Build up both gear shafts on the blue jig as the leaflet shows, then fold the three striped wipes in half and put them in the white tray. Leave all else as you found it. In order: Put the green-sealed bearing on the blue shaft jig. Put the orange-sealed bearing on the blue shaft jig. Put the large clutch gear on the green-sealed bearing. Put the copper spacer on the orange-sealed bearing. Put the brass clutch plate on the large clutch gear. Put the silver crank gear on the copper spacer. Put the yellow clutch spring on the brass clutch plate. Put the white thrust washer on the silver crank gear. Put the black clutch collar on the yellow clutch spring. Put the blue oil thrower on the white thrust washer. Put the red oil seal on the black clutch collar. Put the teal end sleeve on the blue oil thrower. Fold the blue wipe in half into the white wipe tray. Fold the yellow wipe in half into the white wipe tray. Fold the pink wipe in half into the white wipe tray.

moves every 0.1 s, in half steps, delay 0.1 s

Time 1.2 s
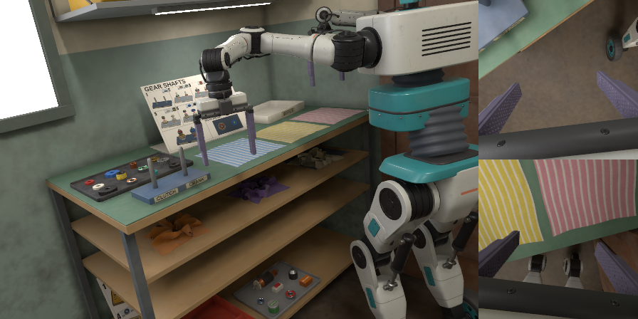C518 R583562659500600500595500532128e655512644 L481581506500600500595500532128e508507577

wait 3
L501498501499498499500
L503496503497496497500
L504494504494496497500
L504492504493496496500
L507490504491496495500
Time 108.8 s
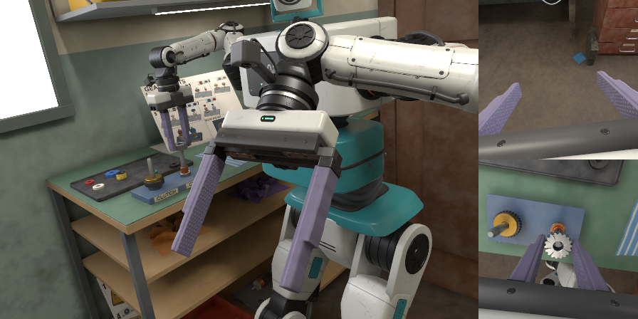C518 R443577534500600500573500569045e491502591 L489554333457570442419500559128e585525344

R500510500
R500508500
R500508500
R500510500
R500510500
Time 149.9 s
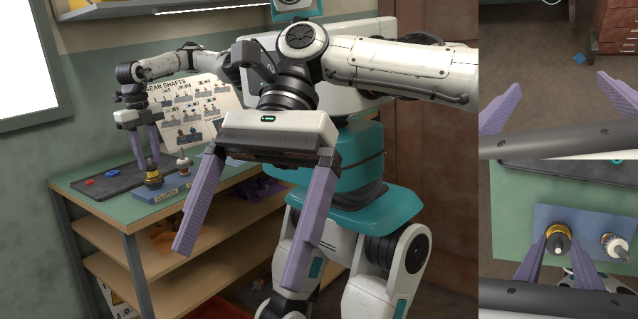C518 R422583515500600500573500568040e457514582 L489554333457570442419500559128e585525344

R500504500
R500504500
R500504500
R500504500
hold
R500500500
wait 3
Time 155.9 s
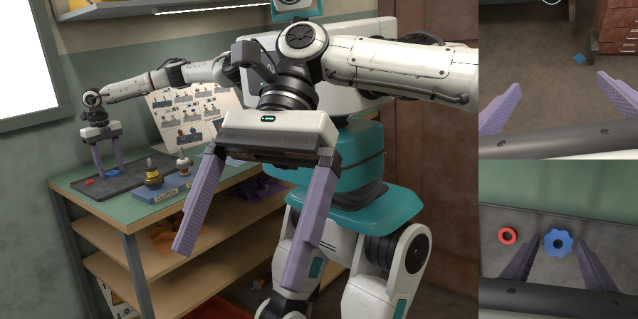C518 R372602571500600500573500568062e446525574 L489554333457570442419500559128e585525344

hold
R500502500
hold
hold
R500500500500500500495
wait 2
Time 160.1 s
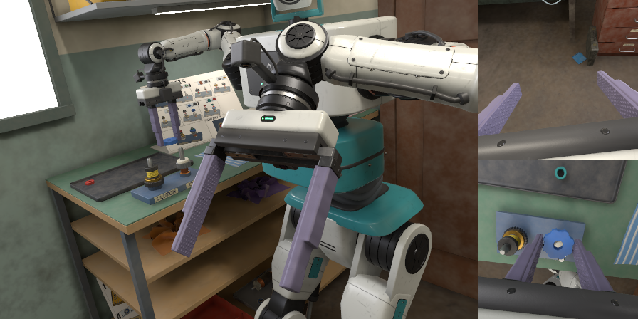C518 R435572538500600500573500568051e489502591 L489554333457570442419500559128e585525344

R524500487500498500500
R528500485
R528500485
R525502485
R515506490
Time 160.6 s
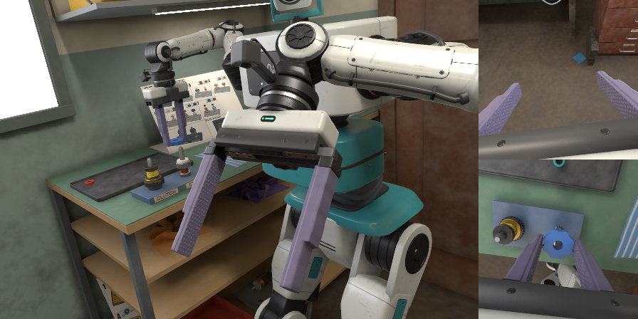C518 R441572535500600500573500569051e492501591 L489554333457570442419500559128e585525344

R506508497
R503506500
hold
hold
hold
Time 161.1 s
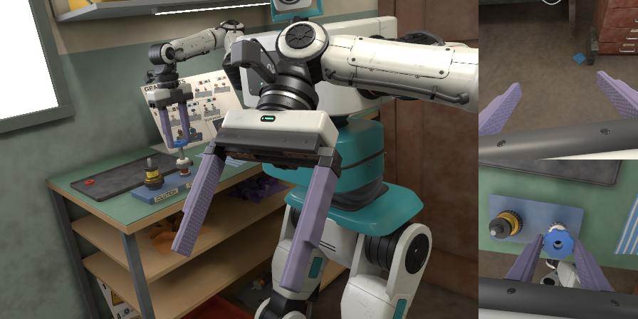C518 R443574534500600500573500569051e492501591 L489554333457570442419500559128e585525344

R499502499
R499508499
R499510499
R500510500
R500510500
R500510500
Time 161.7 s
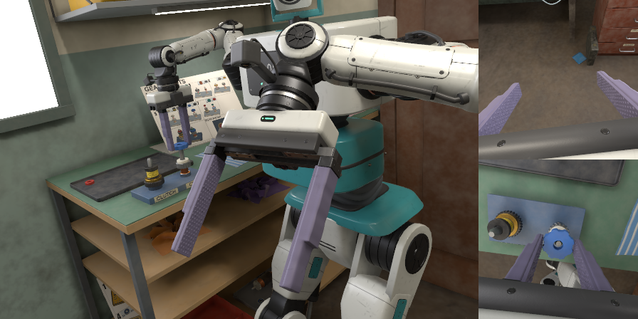C518 R443576534500600500573500569051e491501591 L489554333457570442419500559128e585525344

R500510500
R500510500
R500510500
R500510500
R500510500
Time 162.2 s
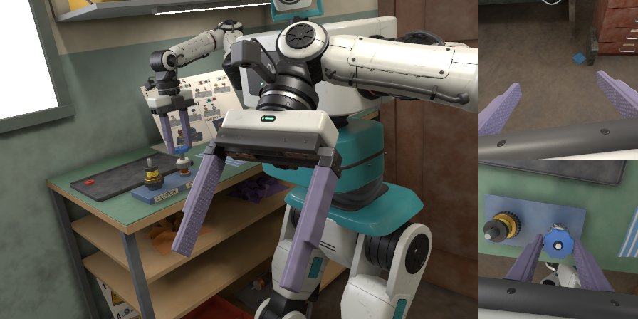C518 R443579534500600500573500569051e491501591 L489554333457570442419500559128e585525344

R500510500
R500510500
R500510500
R500510500
R500510500
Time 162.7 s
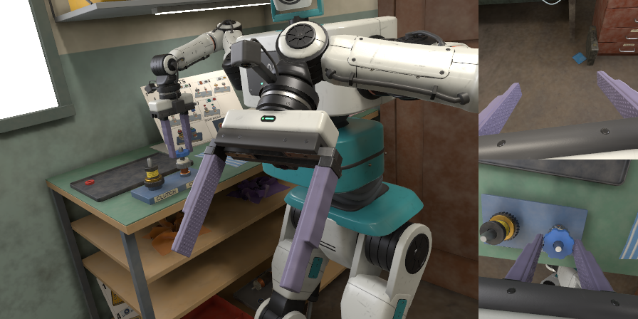C518 R443582534500600500573500568051e490501590 L489554333457570442419500559128e585525344

R500510500
R500510500
R500510500
R500506500
R500504500
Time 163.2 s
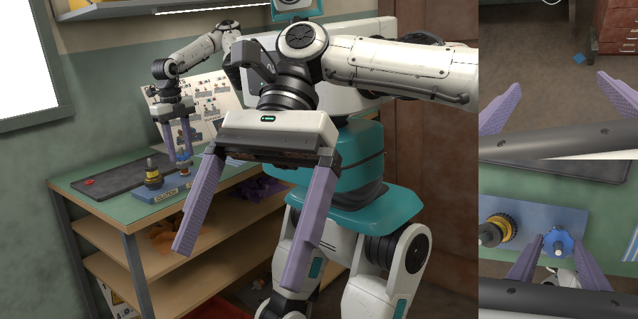C518 R443585534500600500573500569051e489501590 L489554333457570442419500559128e585525344

R500504500
R500504500
R500504500
R500506500
R500500500
R500500500500500500500
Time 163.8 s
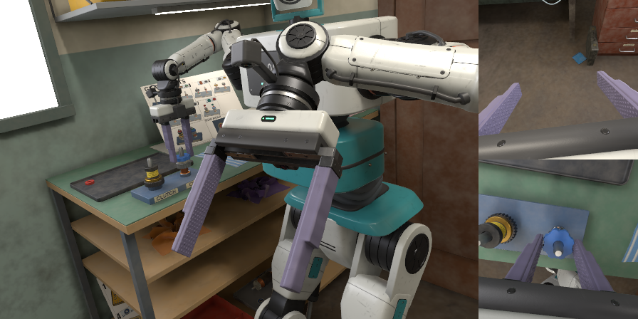C518 R443585534500600500573500569051e489501590 L489554333457570442419500559128e585525344

hold
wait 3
R500500500500500500512
hold
hold
hold
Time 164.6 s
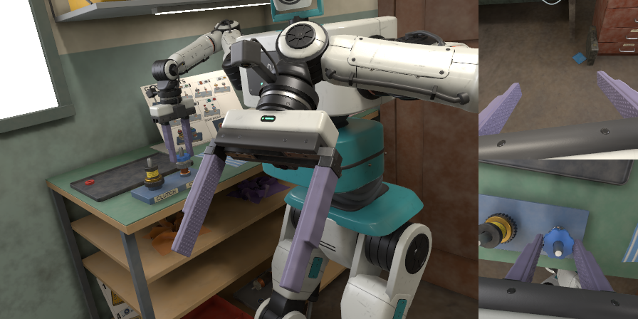C518 R443585534500600500573500569063e489501590 L489554333457570442419500559128e585525344

hold
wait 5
R500482500
R496466504
R478468523
R459478541
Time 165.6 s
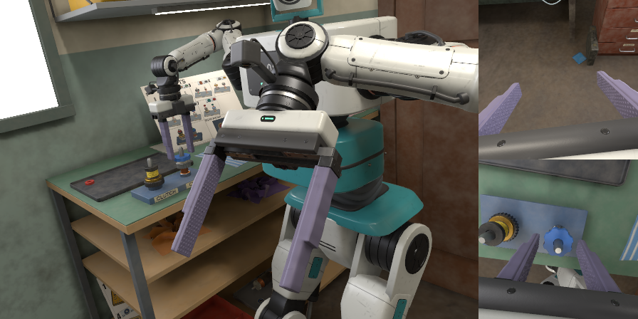C518 R442580535500600500573500569063e491500590 L489554333457570442419500559128e585525344

R443490543
R436500539500500500497
R430508530
R426512521501500501495
R424514516
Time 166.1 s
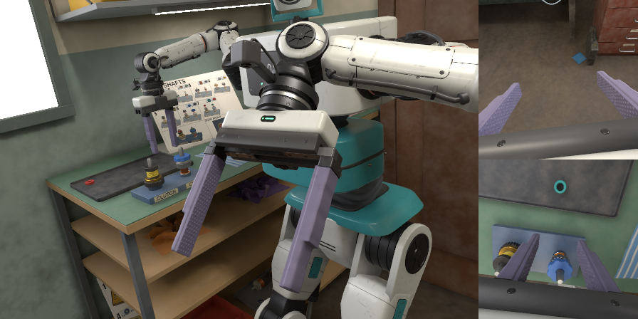C518 R425579545501600500573500569063e482502590 L489554333457569442419500559128e585525344

R423514512
R424514511
R424514511500500503496
R425514512
R425514512
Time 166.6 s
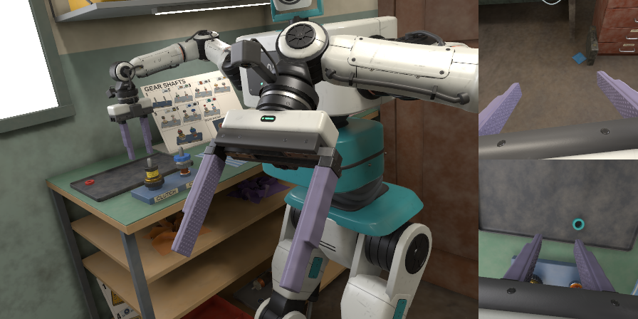C518 R401584549500600500573500569054e466509586 L489554333457570442419500559128e585525344

R424514511
R424514511501500501496
R423514512
R423514512
R424514511
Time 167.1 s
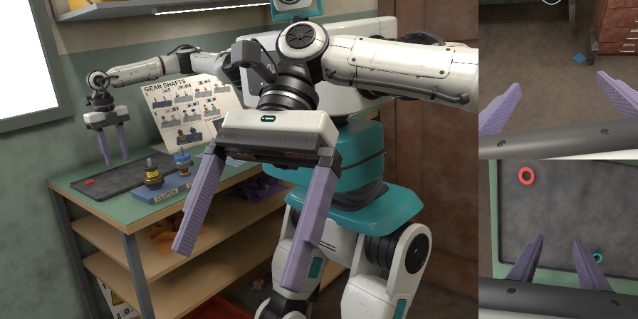C518 R380588552500600500573500569050e451520578 L489554333457570442419500559128e585525344

R424514511501500501496
R423514512
R425516512
R434522512
R448528511
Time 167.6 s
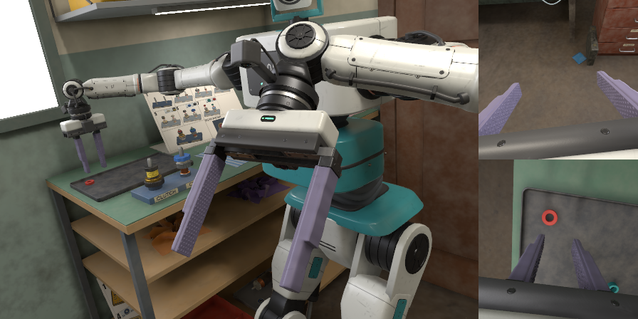C518 R362592554501600499573500569046e435531560 L489554333457570442419500559128e585525344

R469528509
R485520508
R492510506
hold
hold
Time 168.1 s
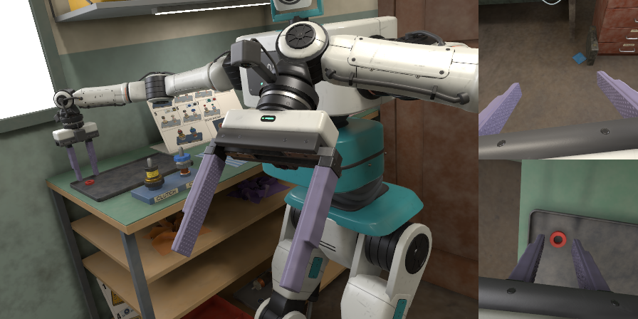C518 R356598556500600500573500569046e431532555 L489554333457569442419500559128e585525344

hold
R500500500
R500504500
R500508500500502500500
R500510500
R500510500
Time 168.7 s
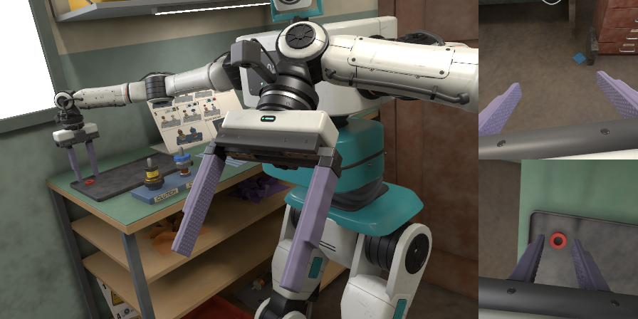C518 R356599556500600500573500568046e431533555 L489554333457570442419500559128e585525344

R500510500
R500510500
R500510500
R500508500
R500508500
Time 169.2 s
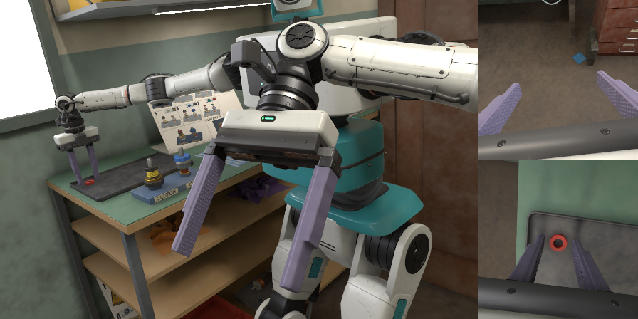C518 R356602556500600500573500568046e431534554 L489554333457570442419500559128e585525344

R500508500
R500506500
hold
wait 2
R500500500500500500495
hold
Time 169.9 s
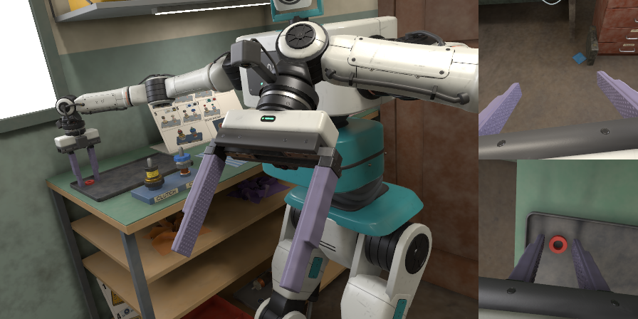C518 R356603556500600500573500568046e431534554 L489554333457570442419500559128e585525344

hold
hold
R500500500500500500495
hold
R500500500500500500495
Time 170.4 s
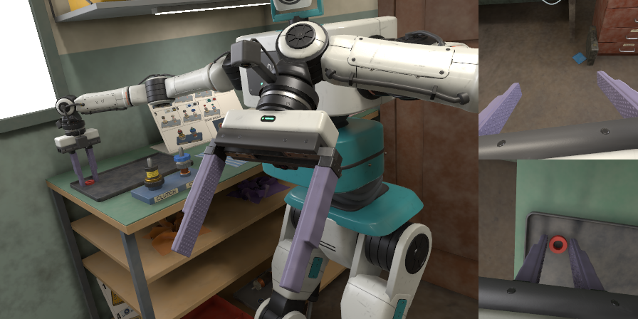C518 R356603556500600500573500568036e431534554 L489554333457570442419500559128e585525344

hold
R500500500500500500495
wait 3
R500500500500500500495
hold
hold
R500478500
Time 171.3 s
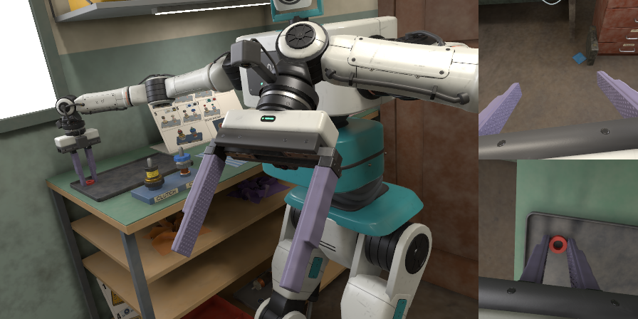C518 R356603556500600500573500568029e431534554 L489554333457570442419500559128e585525344

R501454499
R504430496
R510418493499498499500
R528420485
R547432473
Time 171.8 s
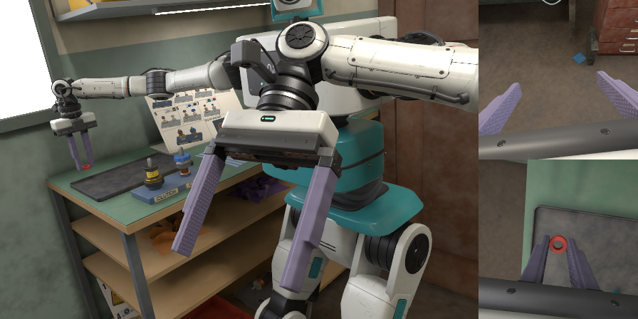C518 R359585554500600500573500569029e433529559 L489554333457570442419500559128e585525344

R564450461
R574466454
R579476451
R581480449
R581482449
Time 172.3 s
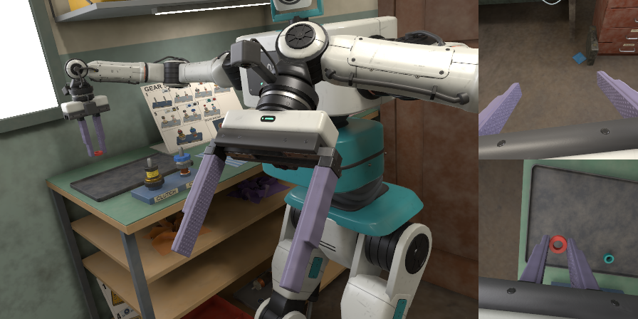C518 R379575542499600500573500569029e446523574 L489554333457570442419500559128e585525344

R581486449
R581492449
R581498449
R582500448e522494518
R579500448e519496512
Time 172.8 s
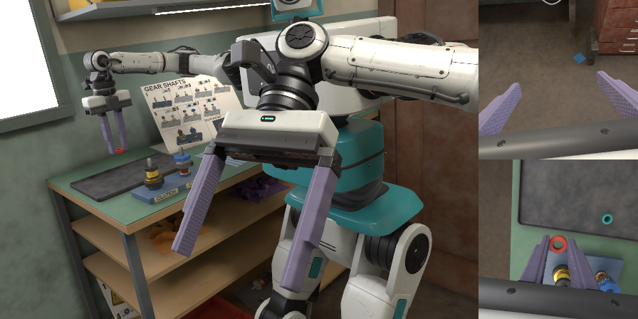C518 R403572527499600500573500569029e454518580 L489554333457570442419500559128e585525344

R572500453e513496510
R567502458
R549502469
R529502481
R512500490
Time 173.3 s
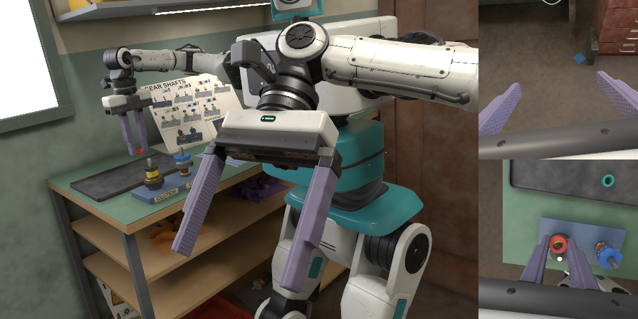C518 R416572519500600500573500569029e457517582 L489554333457570442419500559128e585525344

R504500496
hold
hold
R507500496
R517502491
R522502485501500501500
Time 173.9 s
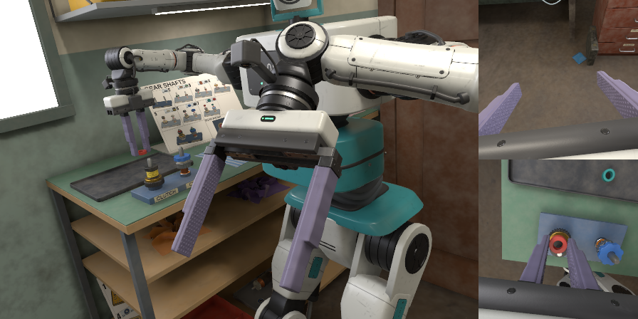C518 R418572518500600500573500569029e457517582 L489554333457570442419500559128e585525344

R524504484
R517506488
R508508494
R504506498
hold
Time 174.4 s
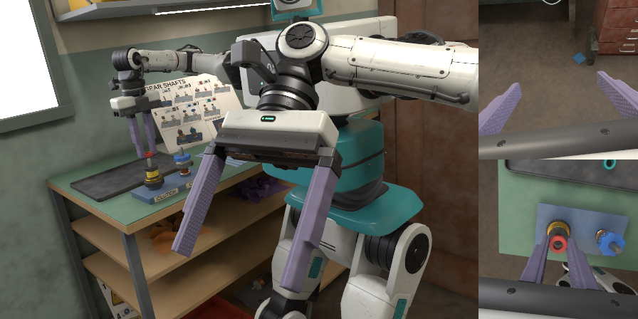C518 R422574515500600500573500569029e456517582 L489554333457570442419500559128e585525344

hold
hold
R500504500
R500508500
R500510500
R500510500
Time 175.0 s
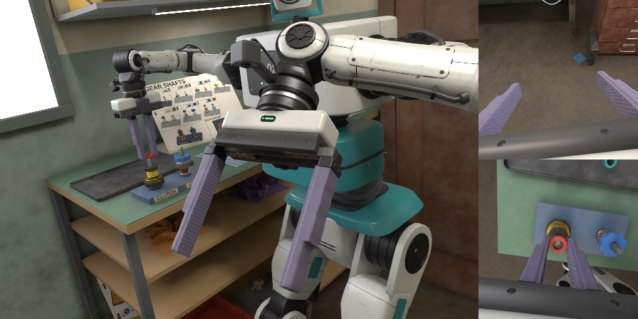C518 R422575515500600500573500569029e456517582 L489554333457570442419500559128e585525344

R500512500
R500512500
R500510500
R500510500
R500512500
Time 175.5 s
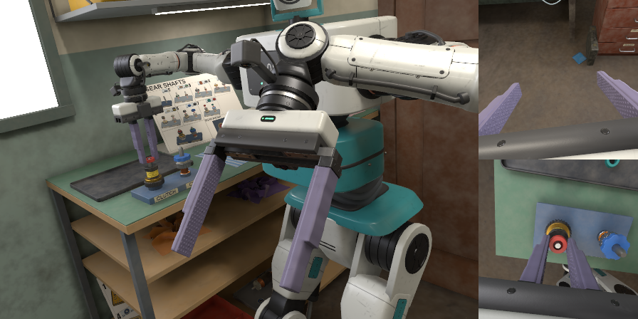C518 R422578515500600500573500569029e457516582 L489554333457570442419500559128e585525344

R500512500
R500508500
R500506500
R500506500
R500504500
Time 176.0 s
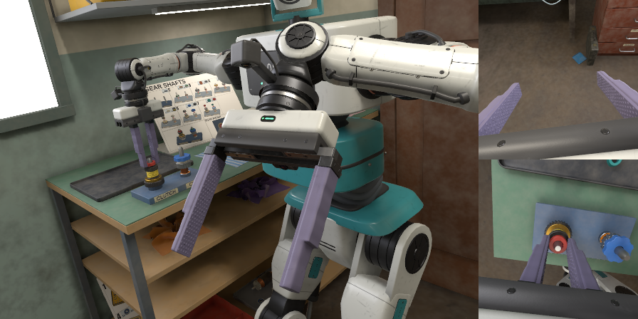C518 R422581515500600500573500569029e457516582 L489554333457570442419500559128e585525344

R500504500
hold
R500506500
R500508500
R500500500
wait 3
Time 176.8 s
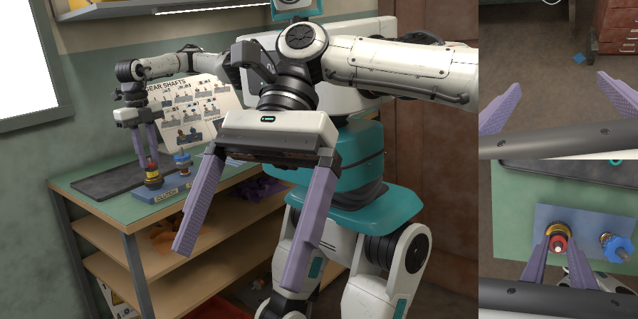C518 R423581515500600500573500569029e457516582 L489554333457570442419500559128e585525344

hold
hold
R500500500500500500512
hold
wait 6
R499482501
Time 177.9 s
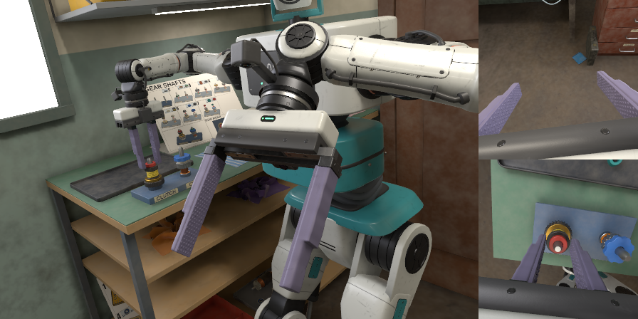C518 R423581515500600500573500569041e457516582 L489554333457570442419500559128e585525344

R493466507
R477472525
R459486547
R459502563
R471514569
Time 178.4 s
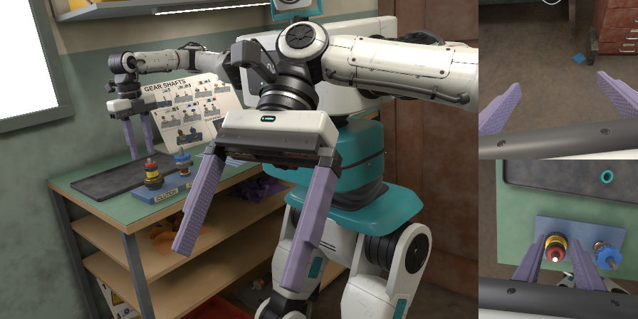C518 R415576525500600500573500569041e461514584 L489554333457570442420500559128e585525344

R482524571
R491530571
R496534571
R499536571e540488513
R498536569
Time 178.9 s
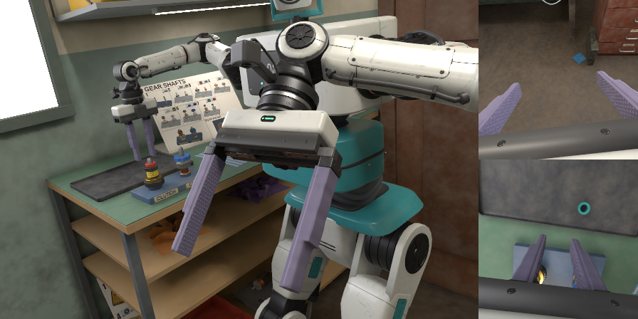C518 R413585544500600500573500569041e473509589 L489554333457570442419500559128e585525344

R498536567
R498540558
R496542545
R494536527
R495524511
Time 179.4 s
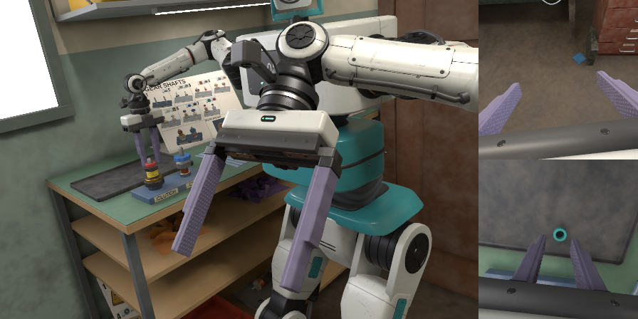C518 R412595558500600500573500569041e477507590 L489554333457570442420500559128e585525344

R499512501
R500504500
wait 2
R500502500
R500506500500502500500
R501510499
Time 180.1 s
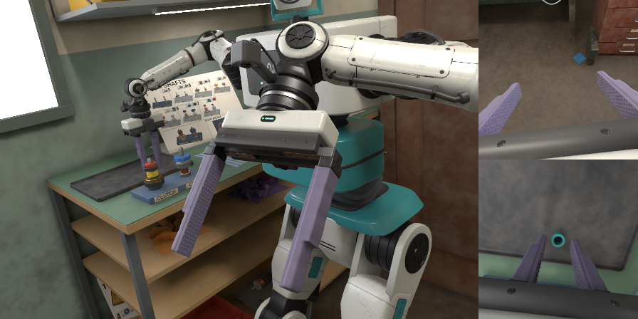C518 R411597559500600500573500568041e476507589 L489554333457570442419500559128e585525344

R500512500
R500512500
R500510500
R500510500
R500510500
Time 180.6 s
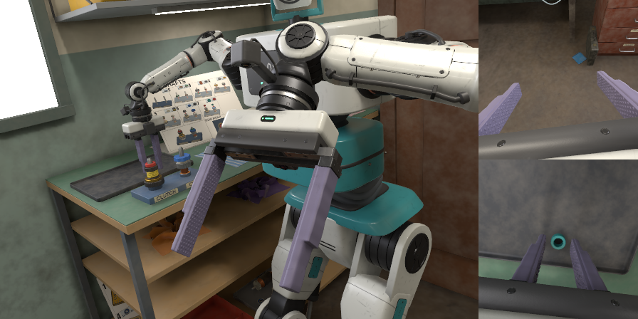C518 R411600559500600500573500568041e475508589 L489554333457570442419500559128e585525344

R500512500
R500512500
R500508500
hold
hold
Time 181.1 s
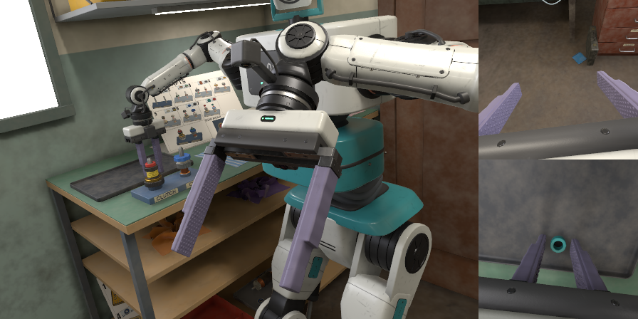C518 R411603559500600500573500568041e475508589 L489554333457570442419500559128e585525344

hold
R500500500499500499495
hold
hold
R500500500500500500495
hold
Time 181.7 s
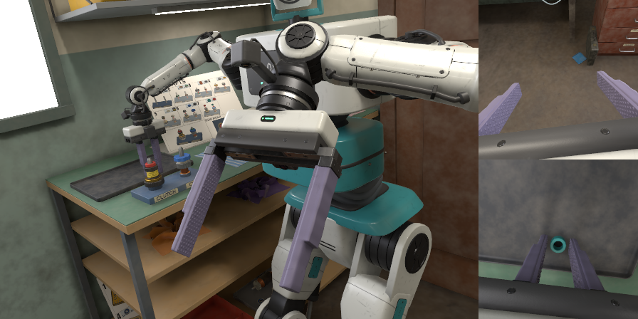C518 R411603559500600499573500568031e474508589 L489554333457570442419500559128e585525344

R500500500500500500495
hold
R500500500501500501495
hold
hold
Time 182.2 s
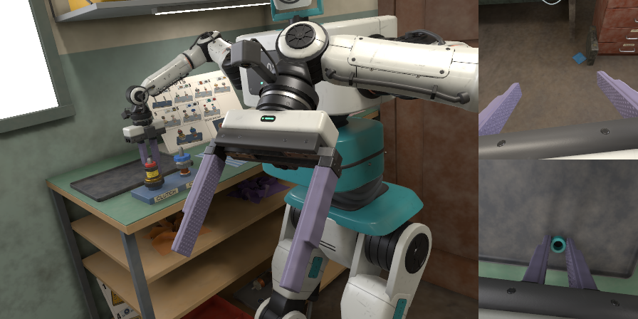C518 R411603559500600500573500568025e475508589 L489554333457570442419500559128e585525344

hold
R500500500499500499495
hold
hold
R500480500
R501458499e513502504
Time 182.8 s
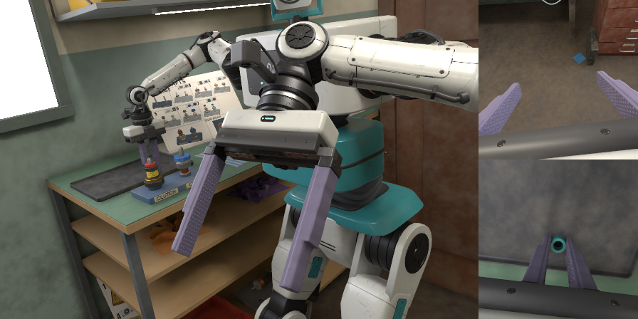C518 R411602559501600499573500568025e475508589 L489554333457570442419500559128e585525344

R503436497501498501500
R504422496
R515418487
R528424477
R543438466
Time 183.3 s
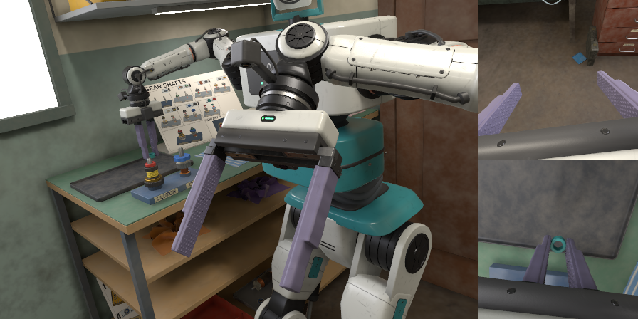C518 R414583556499600500573500569025e481505590 L489554333457570442419500559128e585525344

R554454457e527496503
R562470451e527498503
R565480449e523496502
R561490450e520496502
R555498456e514496500
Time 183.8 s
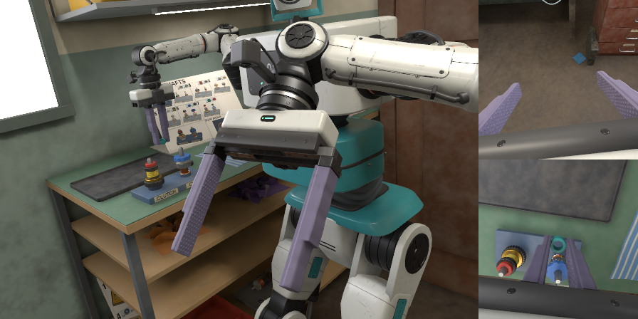C518 R430573544499600501573500569025e489504591 L489554333457569442419500559128e585525344

R540500466e506502500
R525500479
R511502491
hold
R500500500
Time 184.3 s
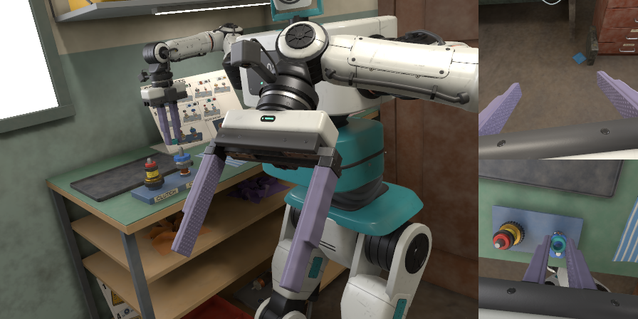C518 R438573538500600500573500569025e490504591 L489554333457570442419500559128e585525344

hold
R501500499
R512498490
R523498481
R522502482
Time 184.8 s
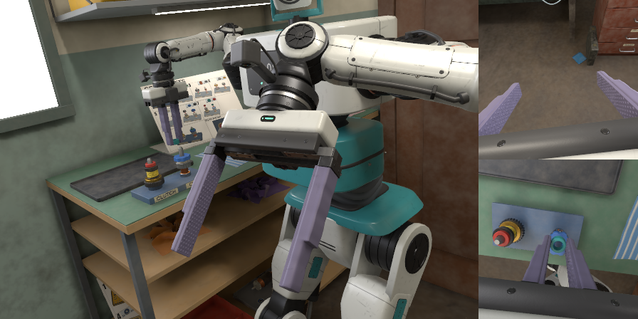C518 R441573535500600500573500569025e491504591 L489554333457570442419500559128e585525344

R515508490
R507506496
R503502497
hold
hold
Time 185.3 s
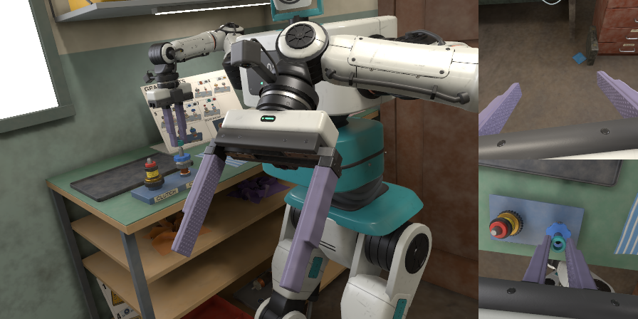C518 R443574534500600500573500569025e491504591 L489554333457570442419500559128e585525344

hold
R499506501
R499510501
R499510501
R500510500
R500512500
